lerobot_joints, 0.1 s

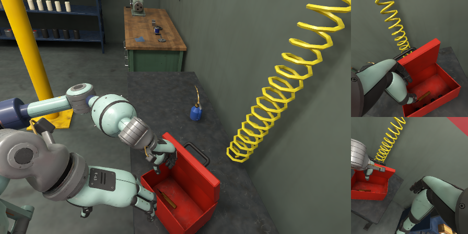R joints 144 41 -106 95 -78 85 -129, 525 -192 1404, 0 0 -100, 100 0 0, 96, tips 15 -12 123, 21 106 124, 4 106 125, -13 107 122. L joints 101 13 -82 74 62 -96 87, 663 31 1204, 0 -12 -99, -88 -48 5, 31, tips 15 -24 124, 20 -70 125, 4 -69 126, -13 -70 122. Torso joints 476. Camera 554 -398 1808, 21 74 -64, 98 -19 10
{"right_j1.pos": 144.3, "right_j2.pos": 41.0, "right_j3.pos": -105.6, "right_j4.pos": 94.6, "right_j5.pos": -78.1, "right_j6.pos": 84.6, "right_j7.pos": -128.7, "right_grip.pos": 100, "right_thumb_x.pos": 14.9, "right_thumb_y.pos": -12.0, "right_thumb_z.pos": 123.1, "right_index_x.pos": 21.1, "right_index_y.pos": 105.6, "right_index_z.pos": 124.2, "right_middle_x.pos": 3.9, "right_middle_y.pos": 106.3, "right_middle_z.pos": 125.3, "right_ring_x.pos": -12.5, "right_ring_y.pos": 106.7, "right_ring_z.pos": 121.6, "left_j1.pos": 100.9, "left_j2.pos": 12.7, "left_j3.pos": -82.1, "left_j4.pos": 73.7, "left_j5.pos": 62.4, "left_j6.pos": -95.9, "left_j7.pos": 87.4, "left_grip.pos": 32, "left_thumb_x.pos": 14.8, "left_thumb_y.pos": -23.7, "left_thumb_z.pos": 124.4, "left_index_x.pos": 20.4, "left_index_y.pos": -70.1, "left_index_z.pos": 125.4, "left_middle_x.pos": 4.1, "left_middle_y.pos": -69.5, "left_middle_z.pos": 125.5, "left_ring_x.pos": -12.6, "left_ring_y.pos": -69.9, "left_ring_z.pos": 121.6, "t1.pos": 476.3}

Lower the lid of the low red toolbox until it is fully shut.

{"right_j1.pos": 144.2, "right_j2.pos": 41.3, "right_j3.pos": -105.7, "right_j4.pos": 95.1, "right_j5.pos": -78.2, "right_j6.pos": 84.4, "right_j7.pos": -128.5, "right_grip.pos": 100, "right_thumb_x.pos": 14.9, "right_thumb_y.pos": -12.0, "right_thumb_z.pos": 123.1, "right_index_x.pos": 21.1, "right_index_y.pos": 105.6, "right_index_z.pos": 124.2, "right_middle_x.pos": 3.9, "right_middle_y.pos": 106.3, "right_middle_z.pos": 125.3, "right_ring_x.pos": -12.6, "right_ring_y.pos": 106.7, "right_ring_z.pos": 121.6, "left_j1.pos": 105.3, "left_j2.pos": 11.5, "left_j3.pos": -81.0, "left_j4.pos": 72.1, "left_j5.pos": 63.3, "left_j6.pos": -96.4, "left_j7.pos": 87.1, "left_grip.pos": 32, "left_thumb_x.pos": 14.6, "left_thumb_y.pos": -23.5, "left_thumb_z.pos": 124.4, "left_index_x.pos": 20.5, "left_index_y.pos": -69.9, "left_index_z.pos": 125.3, "left_middle_x.pos": 4.1, "left_middle_y.pos": -69.4, "left_middle_z.pos": 125.5, "left_ring_x.pos": -12.5, "left_ring_y.pos": -69.3, "left_ring_z.pos": 121.9, "t1.pos": 478.7}
